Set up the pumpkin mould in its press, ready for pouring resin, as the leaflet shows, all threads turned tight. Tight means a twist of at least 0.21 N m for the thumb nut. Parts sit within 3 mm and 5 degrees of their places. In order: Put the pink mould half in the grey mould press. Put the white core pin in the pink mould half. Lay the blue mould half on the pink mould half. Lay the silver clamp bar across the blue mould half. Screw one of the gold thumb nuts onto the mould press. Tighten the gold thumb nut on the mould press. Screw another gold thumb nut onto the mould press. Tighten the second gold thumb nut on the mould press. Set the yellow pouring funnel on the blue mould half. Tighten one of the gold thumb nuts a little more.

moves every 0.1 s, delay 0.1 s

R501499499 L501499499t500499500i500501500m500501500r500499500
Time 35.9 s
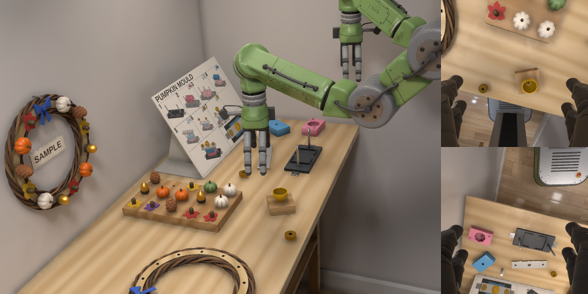C526 R588636649500600500487500401126t518426647i518574647m482574647r482426647e631601591 L511657558500600500513500599126t518574647i518426647m482426647r482574647e575608517

R492500497500503500500t500506500i500494500m500494500r500506500 L502495499500499500500t500494500i500506500m500506500r500494500
R478501496500509500500t500512500i500489500m500489500r500511500 L503488499500498500500t500488500i500512500m500512500r500488500
R464503491500516500500t500511500i500489500m500489500r500511500 L503484499500497500500t500489500i500511500m500511500r500489500
R456505485500521500500t500509499i500490499m500490499r500510499 L502485500501497500500t500491500i500511500m500511500r500489500
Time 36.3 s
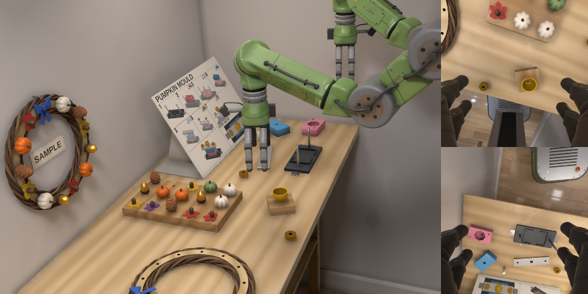C526 R580637648501600500475500403110t518437647i518563647m482563647r482437647e627601594 L512653558500600500510500599110t518563647i518437647m482437647r482563647e575608517

R453506477500525501500t500506500i500489500m500489500r500511500 L502490500t500494500i500511500m500511500r500489500
R455506470501528501500t500505500i500489500m500489500r500511500 Lt500495500i500511500m500511500r500489500
R460506464501531501500t500505500i500488500m500488500r500512500 Lt500495500i500511500m500511500r500489500
R465506459500532501500t500507500i500496500m500496500r500504500 Lt500493500i500511500m500511500r500489500
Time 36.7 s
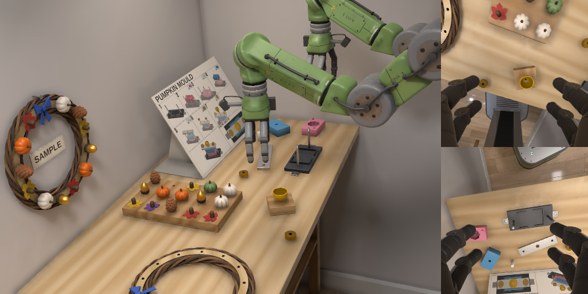C526 R560640638501600501440501420089t518445647i518550647m482550647r482450647e619605596 L512651558500600501509499600089t518555647i518450647m482450647r482550647e575608517

R469506455500532501500t500508500i500496500m500496500r500504500 Lt500492500i500511500m500511500r500489500
R473507453500531501500t500508500i500497500m500497500r500503500 Lt500492500i500511500m500511500r500488500
R478507450500531501500t500506500i500484499m500484499r500516499 Lt500491500i500512500m500512500r500488500
R484506448499530501500t500498500i500498500m500498500r500502500 Lt500491500i500512500m500512500r500488500
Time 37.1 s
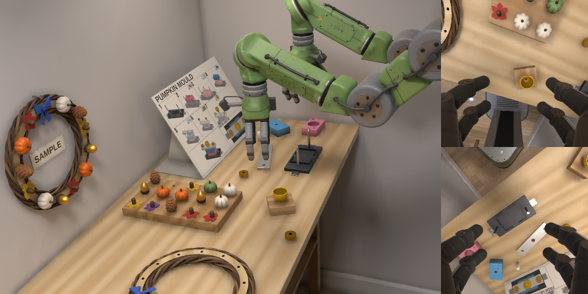C526 R547643617501600501409501459069t518455647i518540646m482540646r482460646e614608592 L512651558500600501509499600062t518543647i518466647m482466647r482534647e575608517

R492506447499528501500t500498500i500500499m500500499r500500499 Lt500492500i500512500m500512500r500488500
R499505449499524501500t500501500i500506500m500506500r500494500 Lt500489500i500506500m500506500r500494500
R504504456500519501500 Lt500488500i500506500m500506500r500494500
R506502468500513501500 Lt500488500
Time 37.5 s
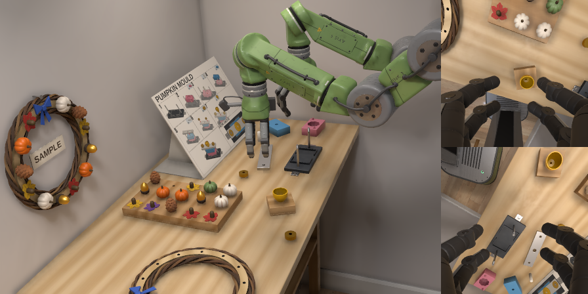C526 R545645600500600501401501487074t518454647i518544646m482544646r482456646e616610587 L512651558500600501509499600041t518532647i518474647m482474647r482526647e575608517

R505501481499507500500 Lt500495499i500510498m500510498r500490498
L501499499t500485495i500524491m500524491r500476491
Lt500496499i500504499m500504499r500496499
Lt500500501i500492502m500492502r500508502
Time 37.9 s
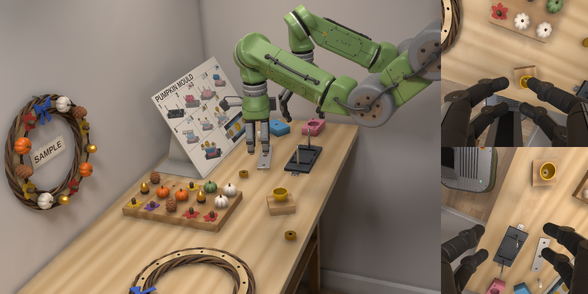C526 R545646595501600500400501494074t518455647i518545646m482545646r482455646e617611586 L512651558500600501509499600012t518518644i518491642m482491642r482509642e575608517

Lr500514504
hold
R502499499
R503498498 L503498497
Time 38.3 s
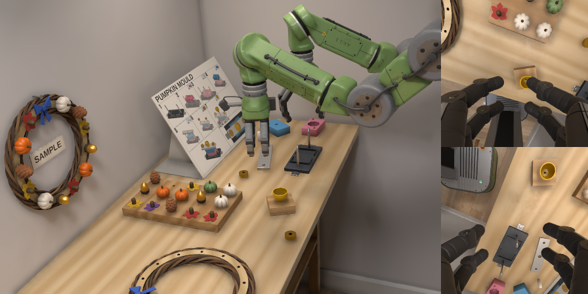C526 R545646595500600500400500494074t518455647i518545646m482545646r482455646e617611586 L512651558500600501509499600029t518522646i518478646m482478646r482522646e575608517

hold
hold
hold
hold
R501503499e499503500 L501502499e499503501
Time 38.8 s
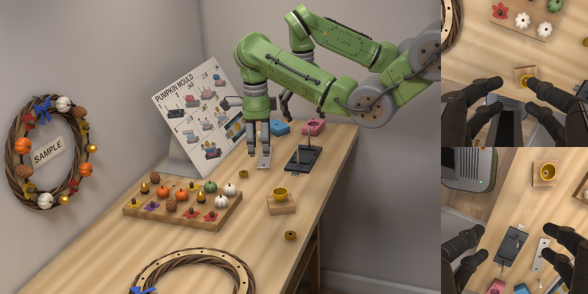C526 R546646595500600500400500493074t518455647i518545646m482545646r482455646e617611586 L512651557500600501509499600029t518523646i518478646m482478646r482523646e575608517

R501510499e499510500 L501509499e499510501
R501518499e499518500 L501518499e499518501
R501523499e499524500 L501524499e500522501
R501528499e499529500 L501529499e501523500
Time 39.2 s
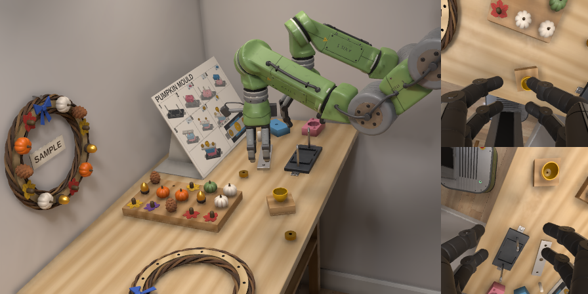C526 R546653595501600500400501493074t518455647i518545646m482545646r482455646e617617586 L512658557500600501509499600029t518523646i518478646m482478646r482523646e575615517

R501526500e499526500 L501526499e500522500
R501523500e499523500 L501522500e500521501
R501520499e499521500 L501519499e499521501
R501519499e499521500 L502519499e499521501
